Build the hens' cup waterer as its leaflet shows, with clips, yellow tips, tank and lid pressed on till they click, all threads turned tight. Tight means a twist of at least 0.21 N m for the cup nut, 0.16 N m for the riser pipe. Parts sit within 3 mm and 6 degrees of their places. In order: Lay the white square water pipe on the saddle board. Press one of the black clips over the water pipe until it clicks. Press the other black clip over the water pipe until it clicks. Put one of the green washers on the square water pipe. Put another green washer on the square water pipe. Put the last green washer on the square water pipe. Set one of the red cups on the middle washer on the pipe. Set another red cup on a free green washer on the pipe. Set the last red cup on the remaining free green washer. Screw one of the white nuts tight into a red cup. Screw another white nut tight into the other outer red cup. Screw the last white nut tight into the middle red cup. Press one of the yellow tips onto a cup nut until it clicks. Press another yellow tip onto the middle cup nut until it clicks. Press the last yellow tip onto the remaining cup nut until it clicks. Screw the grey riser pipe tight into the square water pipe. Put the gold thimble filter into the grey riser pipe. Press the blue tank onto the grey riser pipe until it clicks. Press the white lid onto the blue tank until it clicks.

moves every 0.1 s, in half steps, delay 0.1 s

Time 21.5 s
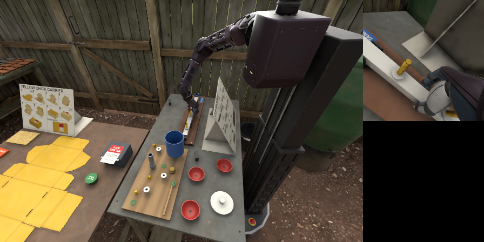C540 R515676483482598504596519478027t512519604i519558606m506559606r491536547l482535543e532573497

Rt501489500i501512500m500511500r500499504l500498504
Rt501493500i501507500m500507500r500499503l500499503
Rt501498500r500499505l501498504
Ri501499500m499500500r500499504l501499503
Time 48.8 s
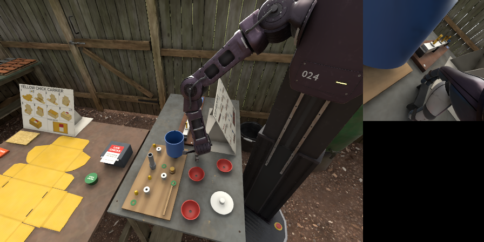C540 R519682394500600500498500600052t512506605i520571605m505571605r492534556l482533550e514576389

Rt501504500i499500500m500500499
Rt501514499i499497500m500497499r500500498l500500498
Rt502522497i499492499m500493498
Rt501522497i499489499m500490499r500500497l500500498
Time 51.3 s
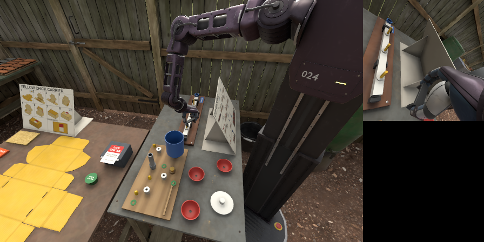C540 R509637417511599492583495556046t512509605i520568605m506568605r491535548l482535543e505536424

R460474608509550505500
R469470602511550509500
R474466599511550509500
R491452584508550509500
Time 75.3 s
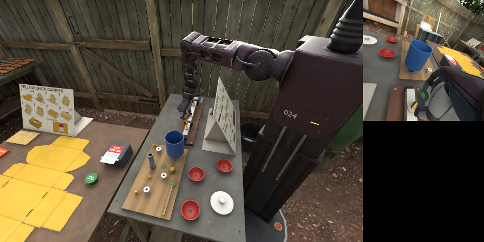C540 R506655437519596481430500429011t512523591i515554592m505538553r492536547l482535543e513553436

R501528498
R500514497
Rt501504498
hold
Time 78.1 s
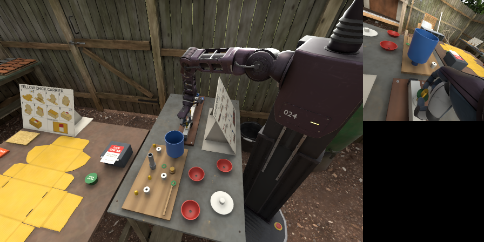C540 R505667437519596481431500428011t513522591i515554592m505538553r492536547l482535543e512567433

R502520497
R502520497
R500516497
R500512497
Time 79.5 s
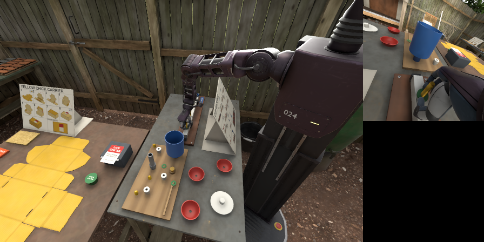C540 R505673437519596481431500428011t513522590i515555592m505538553r492536547l482535543e513574432

Rt500496500m500499506r500498505l501497503
Ri500503499m500499507r500499504l500499503
Ri500501499m500500506l500498505
Rm500500504r500500502
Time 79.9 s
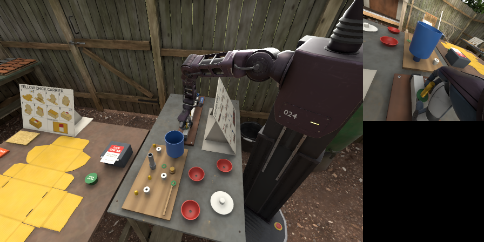C540 R505673437519596481431500428020t513516591i514562592m505536558r492534550l482533545e513574432

R501486498l501499503
R502464497m500500502
R501434498r500500502l501500501
R501408498500498500500l500500501
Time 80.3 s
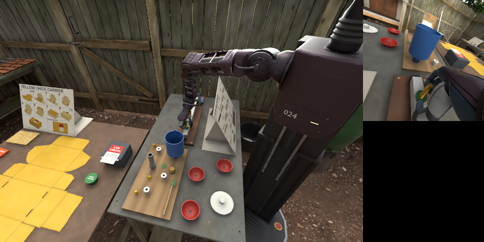C540 R506670437519596481431500428020t513516591i514562591m505536562r492534552l482533549e513570432

R499386494500494500500
R497376488501486498500r500500502
R492376474504480498500
R487378457507478498500e521372489
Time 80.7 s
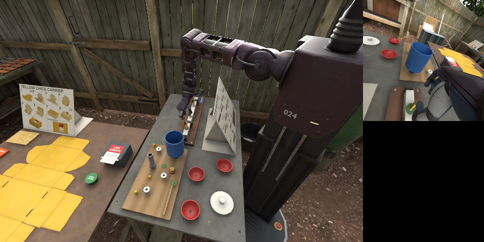C540 R505648437519597483434500425020t513516591i514562591m505536562r492534554l482532550e514546437

R480396434510480497500e515386471
R470424408512484497500e505408461
R463456388515490497500
R460484378518498496500
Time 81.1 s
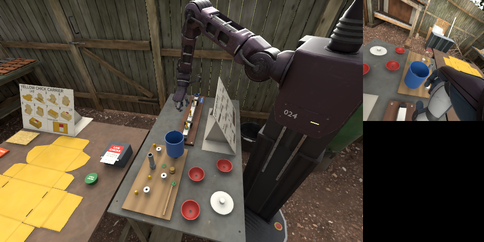C540 R501628425522597493445507417020t513516591i514562591m505536563r492534555l482533550e518522432

R458502374518510499500
R460510375517520501500
R464510376514530505500
R467508376511540509500e507576553
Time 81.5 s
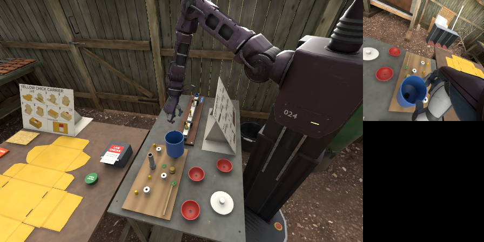C540 R493627400524597505441519422020t513516591i514562591m505536563r492534555l482533550e515518426

R470506376507546510500e498608552
R469504380502548514500
R477500379497550518500
R494496380492550517500
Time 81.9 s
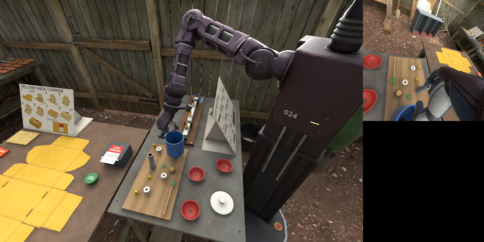C540 R487628376520598504419518444020t513516591i514562591m505536563r492534555l482533550e514536434

R511520397488548516500
R521570433486542515500
R521608466487536510500
R518628483487532507500
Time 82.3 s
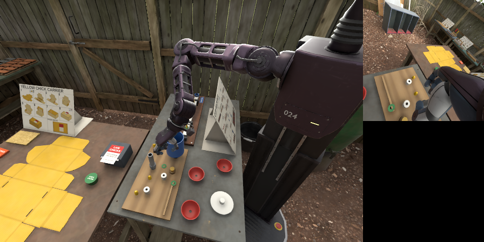C540 R487634355509599492404506473020t513516591i514562591m505536563r492534555l482533550e506560427

R512630491491526505500
R508628496494520505500
R506616499498516503500
R506600502499512502500
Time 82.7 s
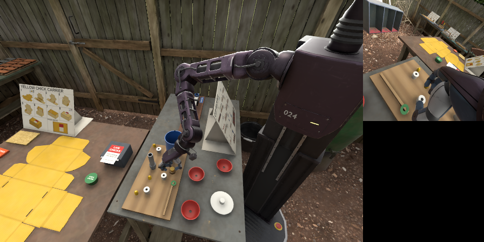C540 R489659352502599483400501492020t513516591i514562591m505536563r492534555l482533550e507581419

R504576501e516546477
R503554502502504501500
R500530500
hold
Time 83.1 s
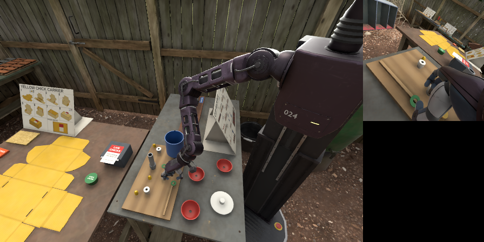C540 R489676352500598483400500498020t513516591i514562591m505536563r492534555l482533550e510592414

hold
hold
hold
R503512500
R503524500
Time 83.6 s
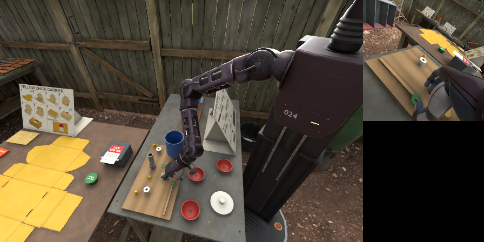C540 R489677352500599483400500498020t513516591i514562591m505536563r492534555l482533550e511593414

R503530500
R503530500
R503522500
R501514498
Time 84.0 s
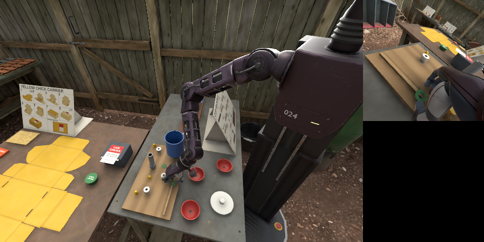C540 R489683352500599483400500498020t513516591i514562591m505536563r492534555l482533550e513597412

hold
R500502500
hold
hold
hold
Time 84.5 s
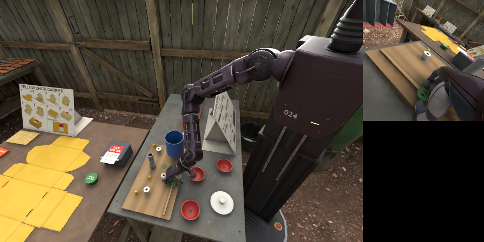C540 R489685353500599483400500498020t513516591i514562591m505536563r492534555l482533550e513598412

Rt501505499i500495500
hold
hold
Ri501495500
Rt500501500
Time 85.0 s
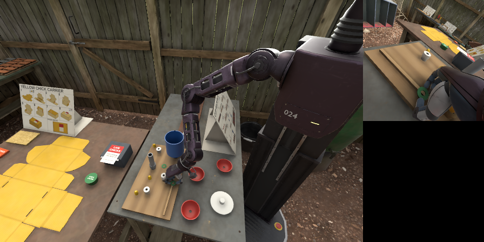C540 R489685353500599483400500498013t514521590i514558591m505536563r492534555l482533550e513598412

Rt500498500i501495500
Rt500499500i500499500
Rt500503499i500498499m500500498r500500498l500501499
Rt500505498i500498498m500500497l501500498
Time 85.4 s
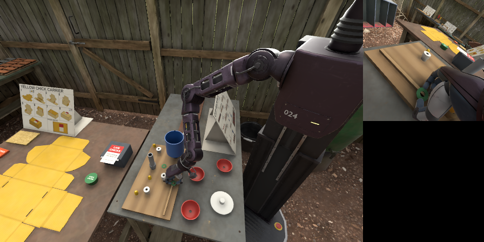C540 R489685353500599483400500498013t514520590i515554592m505536562r492534555l482533550e513598412

Rt501506498i501496498r500500497
Rt501505499i501495499m500500497l501500498
Rm500500497r499500498l500500498
Rr499500498l500500498
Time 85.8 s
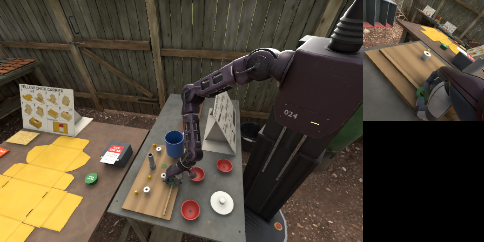C540 R489685353500599483400500498010t515523590i515554591m505536559r492534552l483533547e513598412

R501494498t500504499i500496499m500500497r500500498l500500498
R501484498i500497499r500500498
R501472498500496500500m500500497r500500498l500501498
R501466498500490500500t500502500i500497500r500500498
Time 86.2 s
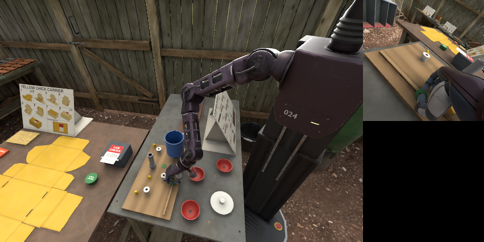C540 R489683353500599483400500498001t515528589i516548590m505536555r492534550l482533545e513597412

R501468498500488500500t500503502i500498502m500500507r500500506l500500505
R503482500i500498502m500500508l500499506
Rt499503501i500497501
Rt500504500i501496500
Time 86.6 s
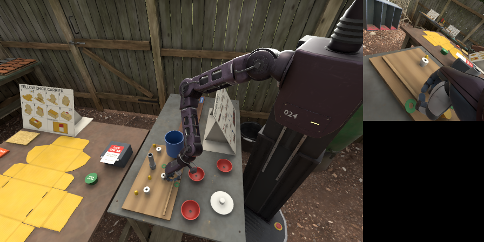C540 R489678353501599483400500492000t515531591i516546592m505536561r492534555l482533549e511593415

R501498498t500504500
R501486498t500504500i500498500
R501468498t500501499i500499499
R501468498t500502498i500496498m500500499r500500498l500500498
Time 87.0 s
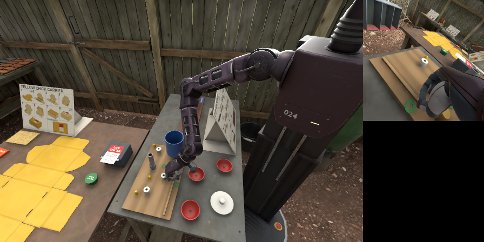C540 R489676353501599483400500492000t514534591i516544592m505536562r492534556l482533550e511592415

Rm500500498l501500498
R501496498m500500497r500500497l501500498
Rl500501498
Rm500500498r500500498
Rm500500498r500501498 B500502502
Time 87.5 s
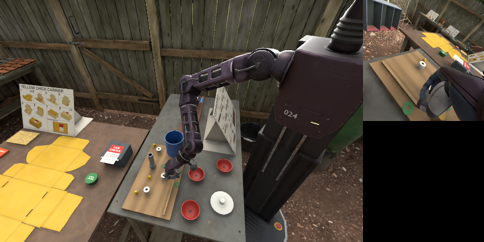C540 R489673352501599483400500492000t514533590i516542592m505536559r492534553l482533548e510590416

Rl500500499 B499511512
B496526528
B493541544
Ri501498499 B492551555
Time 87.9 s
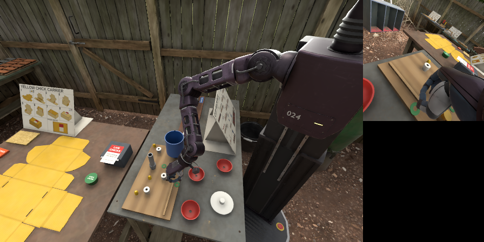C540 R493674346502598483401500488000t514533590i516542592m506537557r492535551l482534546e512590409

B491554558
B492550554
B493541545
B496528531
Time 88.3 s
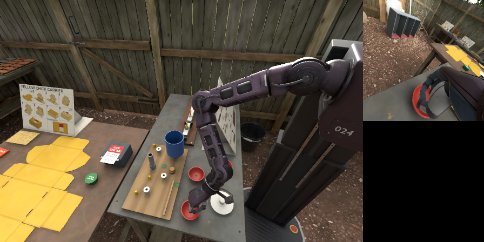C540 R519673314504599484404500472000t514533590i517542592m505536557r492535551l482533546e526590382

B498512513
hold
R495502504
hold
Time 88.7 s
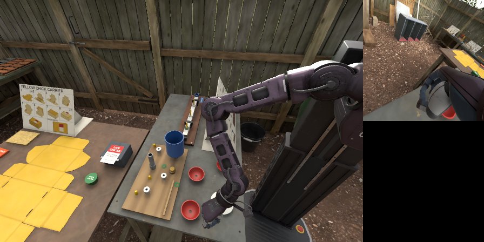C540 R528673306505599484406500467000t514533590i517542592m505536557r492535551l482533546e532590373

hold
hold
hold
hold
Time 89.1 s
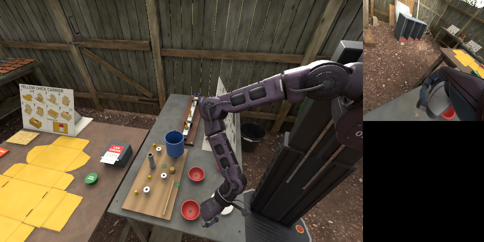C540 R528673306505599484406500467000t514533590i517542592m505536557r492535551l482533546e531590373

hold
R500476500500506500500t500500499i500500499
R494452498502516501500t500493501i499508500m500500502r500500502l500500501
R472432496503528502500t499486502i498517501m500500504
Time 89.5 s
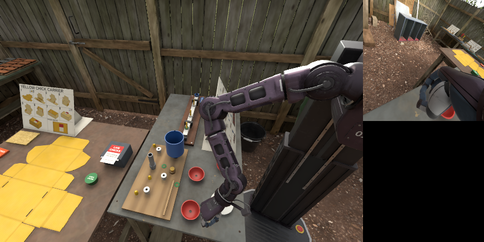C540 R528672306506599484405500468000t514533590i517542592m505536557r492535551l482533546e531589373

R446430494504538501500t499484501i497519500m500500505r500500503l500500501
R422446493504546501500l500500501
R412472493506550502500l500500501
R412492493506552502500t500499499i499501500r500500501l500500501
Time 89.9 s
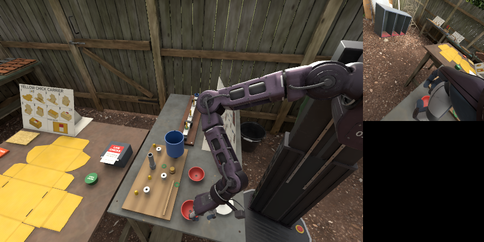C540 R517659306501599485400500493018t513518591i514561592m505536562r492535554l482533547e528584372

R418502498506552502500r500499501l500500501
R424506507504554501500r500499501l501499502e496508456
R433504519504552501500e485484453
R444498533503552502500e479466459
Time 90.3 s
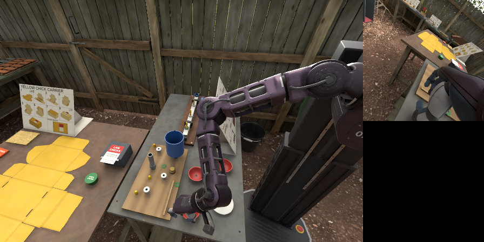C540 R500659306496599490405499530020t513517590i514562592m505536563r492534555l482533549e528587365

R457494550503552502500e478454470
R471492561503552500500e479450481
R486488567502552497500e482452491
R496486570502552497500e486454499
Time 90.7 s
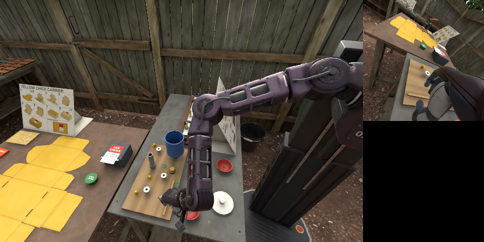C540 R490658315493600494422498563020t513517590i514562592m505536563r492534555l482532550e524578358

R505486572502552497500e488456503
R511488574501552496500e492464514
R516492578502552494500e496472522
R518504582502552494500e497480518
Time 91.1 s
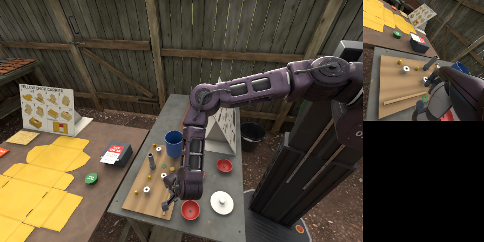C540 R489656330493600497451499587020t513517590i514562592m505536563r492534555l482532550e521569359

R517522583500552493500
R515550575500552493500
R514576561500548493500
R509584537501540496500
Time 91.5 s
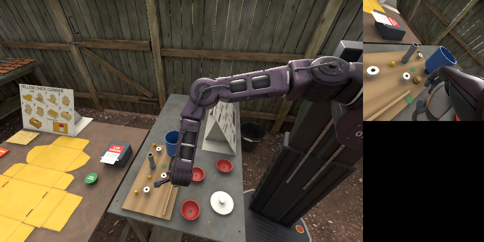C540 R492660346497600499486500599020t513517590i514562592m505536563r492534555l482532550e521568363

R507574518501530496500
R505556506500518497500
R503538502500508500500
R503518500
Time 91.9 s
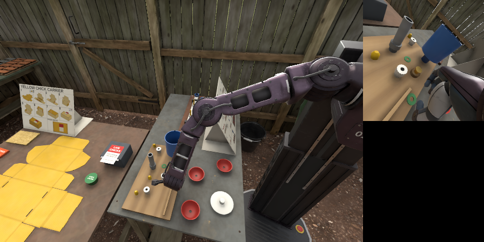C540 R494676352500600500509500600020t513517590i514562592m505536563r492534555l482532550e524580355

R503506500500500500500
hold
hold
R501510498
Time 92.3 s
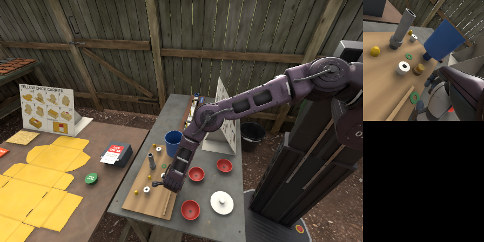C540 R494679352500600500510500599020t513517590i514562592m505536563r492534555l482532550e525583354

R500524500
R502532501
R502530501
R503520500
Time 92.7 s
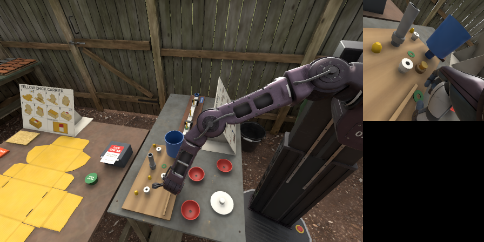C540 R493683352500600500510500600020t513517590i514562592m505536563r492534555l482532550e527587351

R503510500
hold
hold
hold
